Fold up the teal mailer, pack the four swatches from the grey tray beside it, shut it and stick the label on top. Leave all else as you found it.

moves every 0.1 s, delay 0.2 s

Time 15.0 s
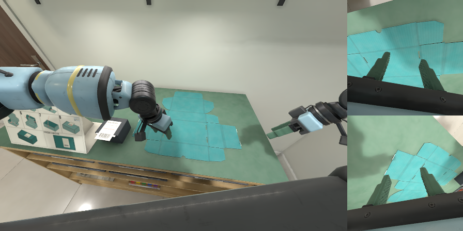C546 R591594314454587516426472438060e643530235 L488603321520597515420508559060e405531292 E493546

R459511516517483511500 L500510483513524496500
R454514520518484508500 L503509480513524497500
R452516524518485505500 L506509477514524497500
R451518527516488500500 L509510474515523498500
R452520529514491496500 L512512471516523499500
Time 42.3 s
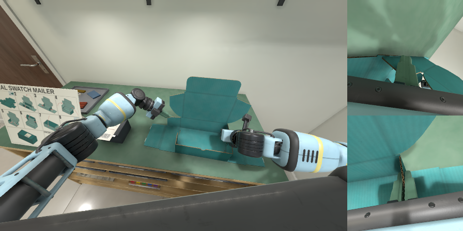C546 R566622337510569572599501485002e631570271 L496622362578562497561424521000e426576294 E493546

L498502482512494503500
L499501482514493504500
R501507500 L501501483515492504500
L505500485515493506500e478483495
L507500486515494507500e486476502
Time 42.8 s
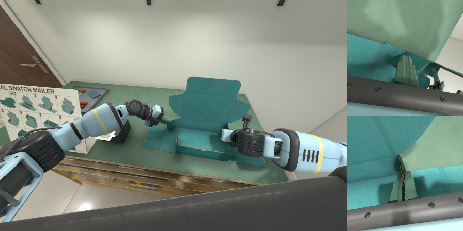C546 R566622337510569572599501486002e632570271 L495622353574565518564424512000e404577287 E493546

L508499487514496507500e493482502
L507500488513497507500e497498499
L509499490513497508500e503510498
L513500490514497510500e509517499
L517499492514497511500e516515503
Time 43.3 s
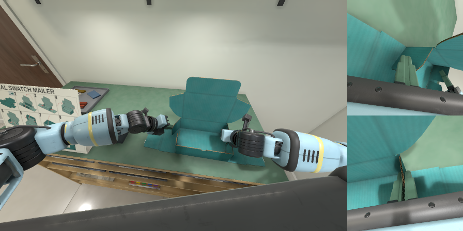C546 R566622337510569572599501486002e631570271 L498622346564565541572430499000e397570286 E493546

L519499494513498512500
L521498496511501514500
L523498498508503516500
L524498502505504515500
L525499507501503511500
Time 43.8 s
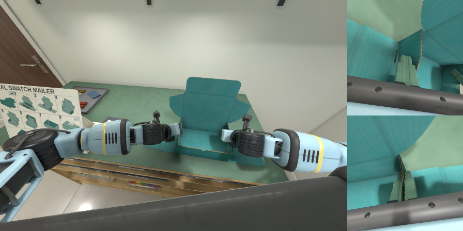C546 R566622337510569572599501486002e632570271 L506621342549565558585448487000e406576289 E493546

L524499512498501507500
L523499517499501504500
L516492514497501503500
L506478505493500502500
L493470498490500501500
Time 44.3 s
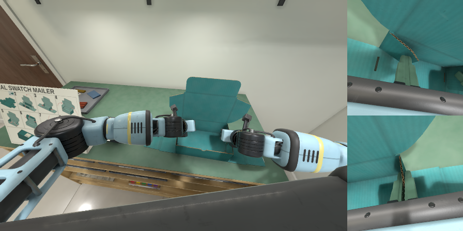C546 R566622337510569572599501486002e631570271 L520621347538572558592466481000e424570296 E493546

L480472495488502500500
L467480494487503499500
L458489494488505498500
L453496494489505497500
L451497495489504496500
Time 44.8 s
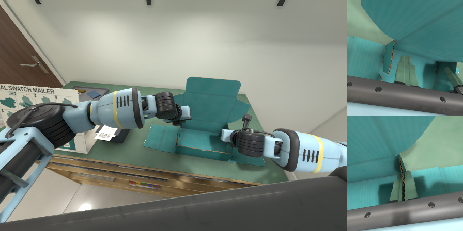C546 R566622337510569572599501486002e631570271 L511607345540582541592463485000e419559297 E493546

L451499498490501495500
L451500502491497492500
L452501505491493491500
L452502507491491490500
R502507500499501501500 L453502509491490489500e470506476
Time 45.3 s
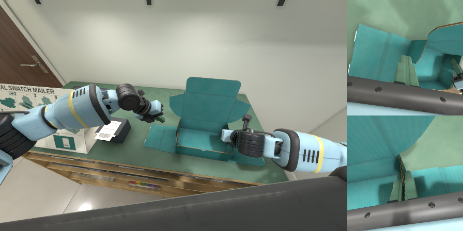C546 R566622337510569572599501486002e632570271 L484606344549583526587451492000e395560288 E493546

R504507500500501505500 L453502509491489489500
R505507500501501508500 L461508507492491489500
R505508500501501509500 L476521504493494488500
R505508500501501509500 L489523503495496490500
R505508500501501509500 L497513502
